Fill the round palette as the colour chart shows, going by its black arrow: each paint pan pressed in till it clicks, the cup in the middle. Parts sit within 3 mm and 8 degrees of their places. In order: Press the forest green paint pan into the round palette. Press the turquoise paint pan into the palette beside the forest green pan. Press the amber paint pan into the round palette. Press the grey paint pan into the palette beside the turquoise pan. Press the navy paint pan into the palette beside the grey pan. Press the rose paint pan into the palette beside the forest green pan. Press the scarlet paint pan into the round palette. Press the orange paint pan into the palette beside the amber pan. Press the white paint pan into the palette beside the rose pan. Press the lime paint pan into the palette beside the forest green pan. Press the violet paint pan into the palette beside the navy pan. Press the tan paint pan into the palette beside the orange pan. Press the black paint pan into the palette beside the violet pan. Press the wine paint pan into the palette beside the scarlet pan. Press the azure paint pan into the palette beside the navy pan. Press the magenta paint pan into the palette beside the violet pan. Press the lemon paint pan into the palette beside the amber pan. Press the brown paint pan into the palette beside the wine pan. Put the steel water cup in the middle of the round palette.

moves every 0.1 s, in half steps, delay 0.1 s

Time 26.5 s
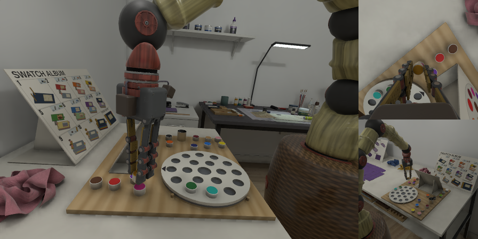C515 R490552334499600499416499555026e576423364

R561498574501500497500
R549498582
R536498591
R526498593
R518504583
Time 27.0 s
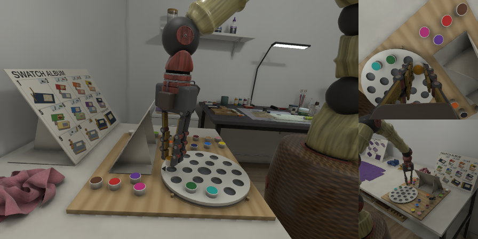C515 R503552355500600499416500555026e585417374

R513510568
R508518542
R504518518
R503510503
hold
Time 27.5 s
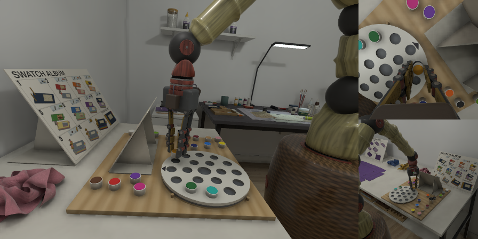C515 R505556367500600500416500555026e584418378

R503496501
Re489496499
hold
hold
R502502499
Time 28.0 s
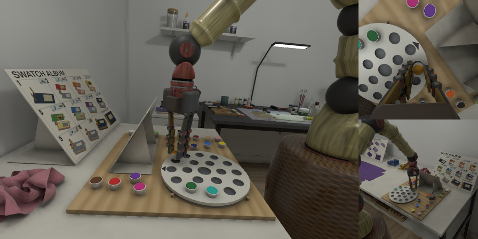C515 R505557368500600500416500555026e583417378

R504510499
R504512499
R503510501
R503514501
R503518501
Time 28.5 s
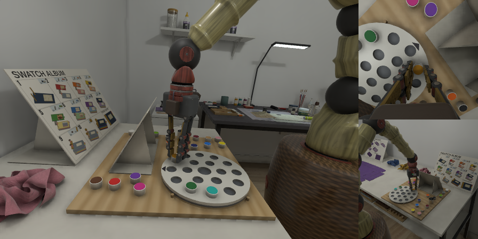C515 R506560367500600500416500555026e581419377

R503514501
R502514499
R502508499
R503500501
R503494501
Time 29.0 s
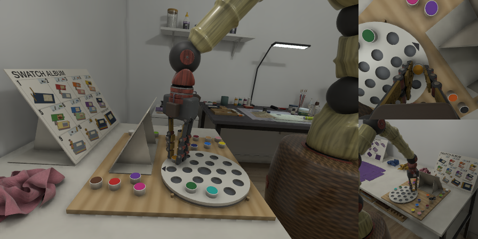C515 R506561367500600500416500555026e581419377

R503492501
hold
hold
R502494499500500500510
R502496499500500500508
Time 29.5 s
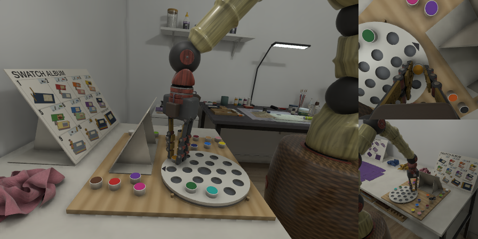C515 R506561367500600500416500555026e582419377

hold
hold
hold
hold
hold
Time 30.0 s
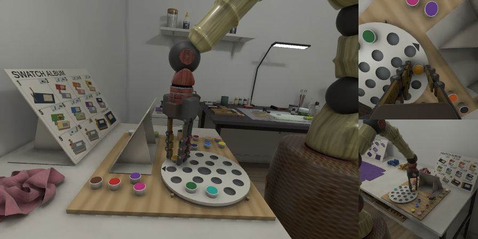C515 R506561367500600500416500555034e581419377

hold
R503480503
R502462506500498500500
R498448526500488500503
R496448550500478500500
R489464580500474500500
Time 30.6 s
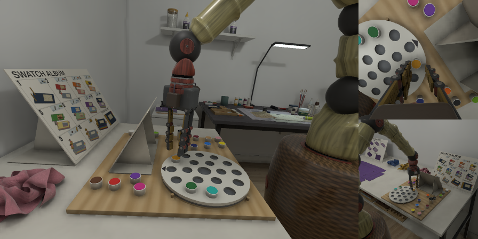C515 R505552372500600500412500547034e586415380

R488484601500472500500
R487494610500472500500
R487496610502472499500
R487498610502472499500
R485498609503472501500
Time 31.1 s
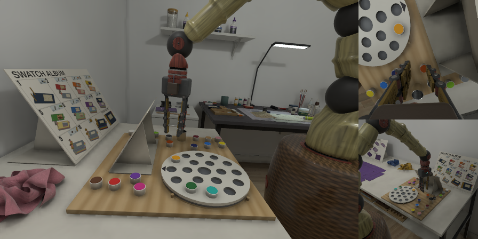C515 R501550400500600499403501523037e583416391

R483498610503472501500
R475496606503472501500
R451498585503474501500
R424498556503474501500
R405500518503472501500
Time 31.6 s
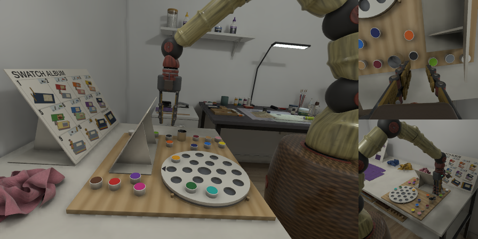C515 R489550424500600499400500498037e574423402

R402504487503472501500
R415518474503472501500
R437530477501474502500
R466534486499478503500
R490526495499486503500
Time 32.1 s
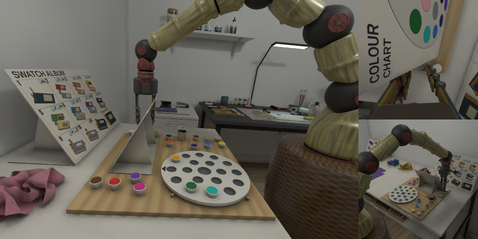C515 R469556420501600500403501474037e559436402

R502512499501492502500
hold
R502496499501500502500
hold
R502498499
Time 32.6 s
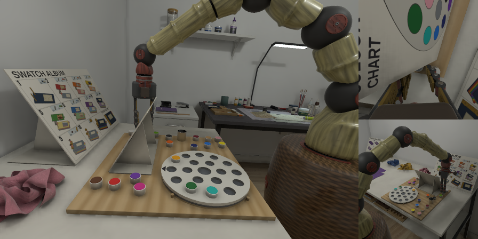C515 R469558420500600500404500471037e559436402

R502506499
R503516501
R503520501
R503516501500500500480
R503510501
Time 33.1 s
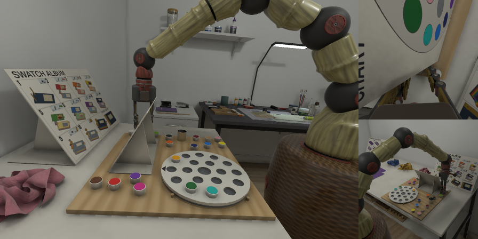C515 R469562420500600500404500471037e557438402

hold
hold
hold
hold
hold
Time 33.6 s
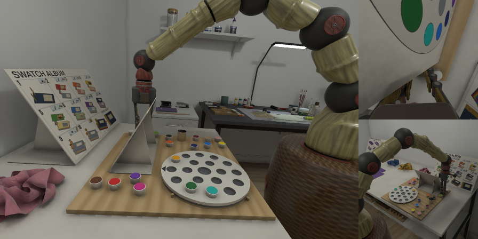C515 R469563420500600500404500471026e557439402

R502496499
R502490499
R503476501
R507460502498502501500
R519444506498514501500
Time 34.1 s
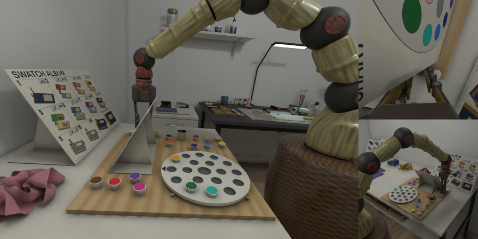C515 R469559420500600500404500471026e559437402

R536434511500526500500
R564444520500532500500
R591466526500532500500
R603484517499532498500
R603492498499532498500
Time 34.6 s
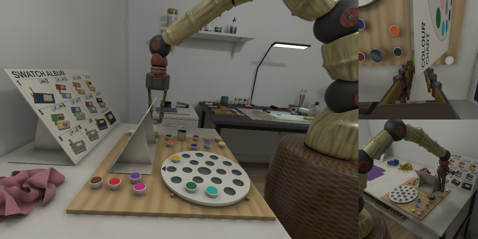C515 R487548424499600500400499498026e574423402

R591498464499532498500
R578498433499534498500
R561496413501534497500
R552496404499532498500
R547498402497532499500
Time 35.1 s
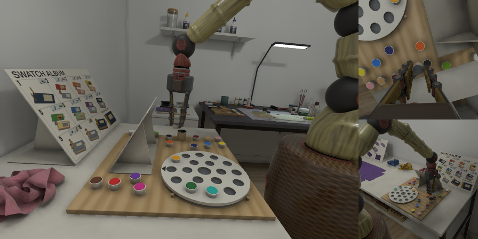C515 R506548407499600501404499529026e589414393

R547498402497532499500
R545496402497532499500
R544496400497532499500
R546496400497532499500
R546496400497532499500
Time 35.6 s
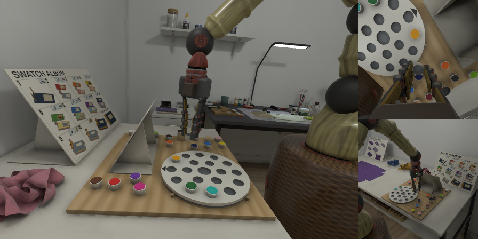C515 R518548381500600501417499556026e598410383

R547496402497532499500
R547498402497532499500
R544498400496532501500
R543504403496532499500
R537516417497532499500
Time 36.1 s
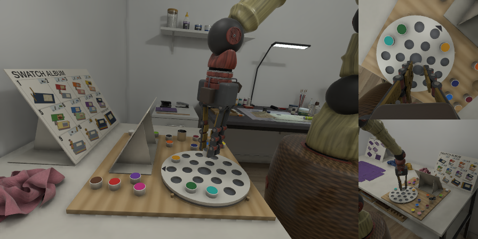C515 R530549354499600501438499578026e604408375

R528530440497532499500
R516534467497526499500
R507526489497518499500
R500512500
R501502502
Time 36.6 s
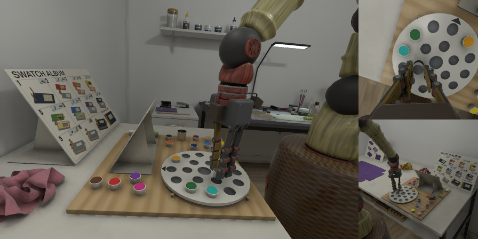C515 R533556346501600500455500589026e601411371

hold
Re492496496
hold
hold
hold
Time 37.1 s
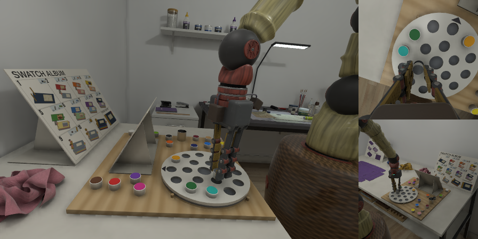C515 R533556346500600500454500589026e601410370

hold
R501506502
R499514503
R501514502
R503512501499500503500
R503514501
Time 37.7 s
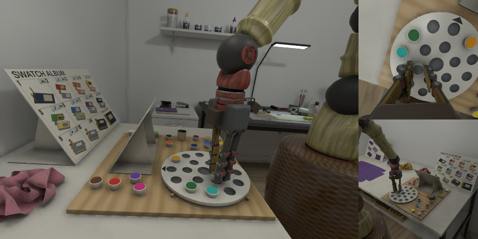C515 R533559346500600500454500589026e598412370

R503518501
R503514501
R501514502
R503508501
R503500501
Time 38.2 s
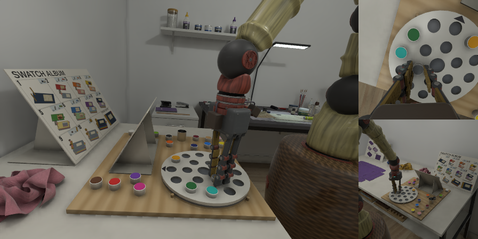C515 R533561346500600500455500589026e597412369

R503494501
R503492501
hold
hold
R503494501500500500510
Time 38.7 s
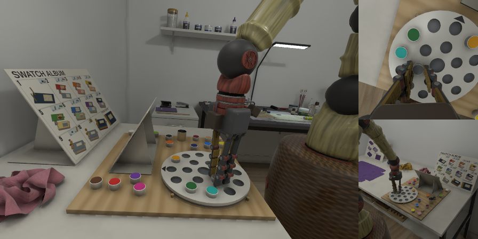C515 R533561346500600500455500589026e598412370

R503496501500500500508
hold
hold
hold
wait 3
R503480501
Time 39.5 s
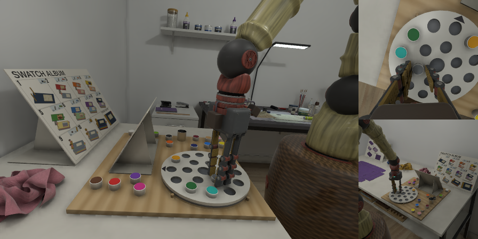C515 R533561346500600500454500589034e598412370

R500464506
R494460532500500500503
R489468561
R483480586
R482492601
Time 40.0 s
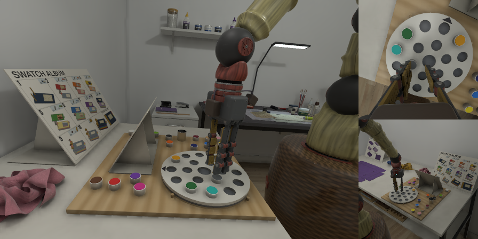C515 R531553355500600499454501589034e602409375

R480498608
R480498608
R479498606
R479500605
R481508593
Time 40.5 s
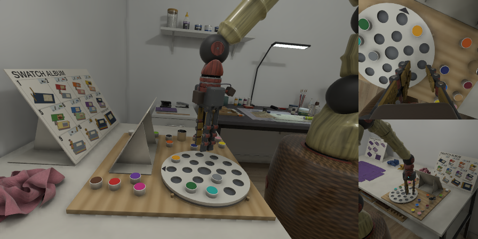C515 R525553383500600498454502589037e598410385

R486514577
R493518549
R498518526
R501512508
hold
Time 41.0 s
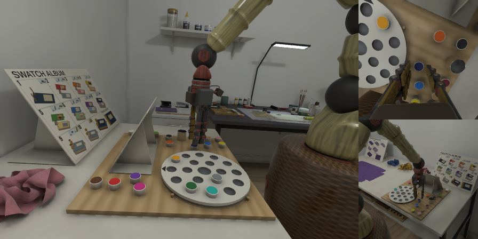C515 R522558397500600499455501589037e594413390

hold
hold
R504506501
R504516501
R504520501
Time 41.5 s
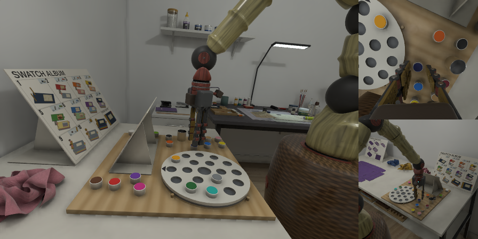C515 R522559397500600500454500589037e593413390

R503516501501500502480
R503510501
hold
R503498501
hold
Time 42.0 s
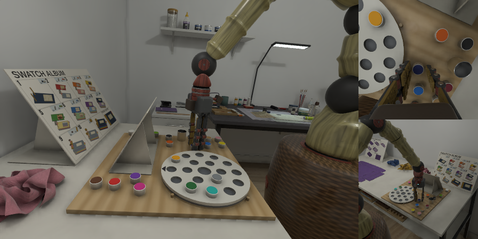C515 R522563397500600500454500589035e591415390

hold
hold
R503496501
R503492501
R503478501
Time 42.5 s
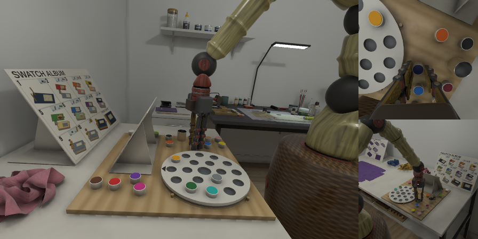C515 R522563397500600500454500589026e591414390

R503462497
R512450481
R522450461
R535464435
R542480418
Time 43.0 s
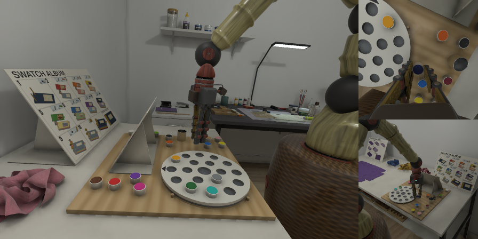C515 R525553391499600500455499589026e601409386

R545492410
R547496410
R548498412
R548498412
R547498410
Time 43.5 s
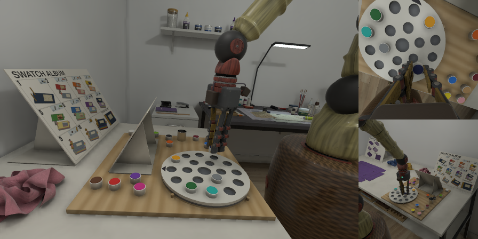C515 R537552368499600501454498589026e610407378

R547500410
R542506420
R535512435
R521516461
R510518486
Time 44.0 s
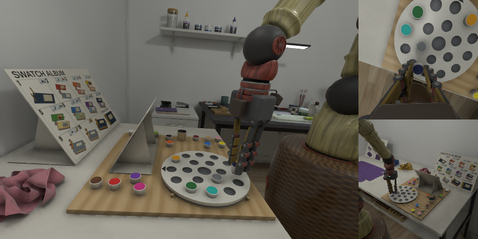C515 R547554347499600501454499589026e612407373

R504512499
hold
hold
hold
R500504500
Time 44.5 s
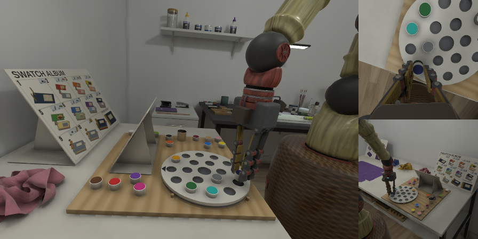C515 R548556346500600500454500589026e611407372

R499512498
R500514500
R502512499
R503514501
R503516501
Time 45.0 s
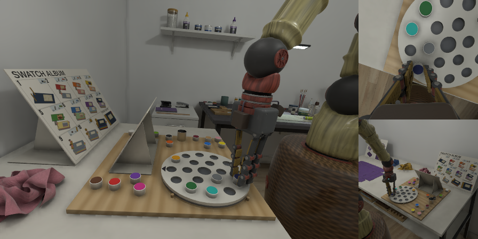C515 R548560346500600500454500589026e608409371

R503514501
R503514501
R503506501
R503498501
R503494501
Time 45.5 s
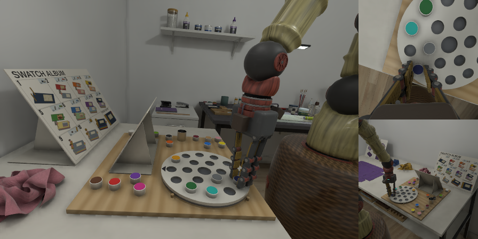C515 R548561346500600500454500589026e607409371

R503490501
hold
hold
R503492501500500500510
R503494501500500500508
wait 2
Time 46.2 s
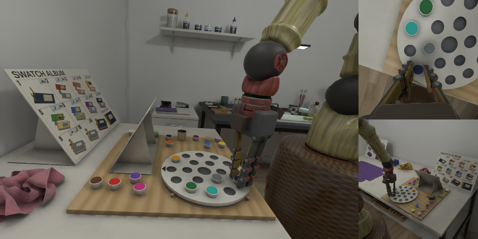C515 R548561346500600500455500589026e608409371

hold
R503498501
hold
hold
hold
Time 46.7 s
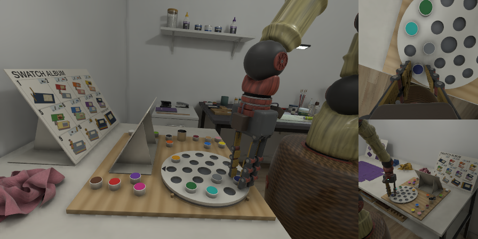C515 R547561346500600500455500589034e608409371

R504480501
R504464507500500500503
R503462533
R503470564
R503482590
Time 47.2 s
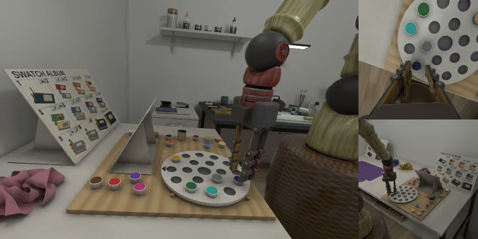C515 R548555350500600500454500589034e613406375

R506492604
R506498610
R507498612
R506498610
R508498609
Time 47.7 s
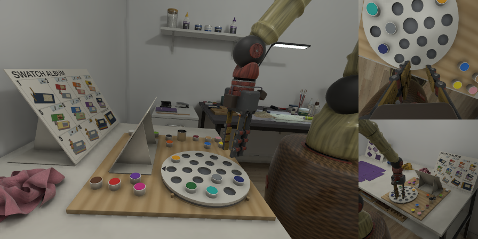C515 R549553378500600499454501589037e617405384

R509498611
R507498612
R506500610
R505500608
R506506597
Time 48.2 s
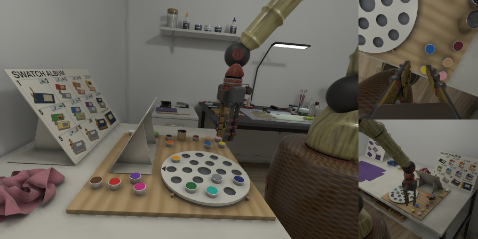C515 R550554406500600498454501589037e616405391

R505514581
R505520551
R503518527
R503510509
hold
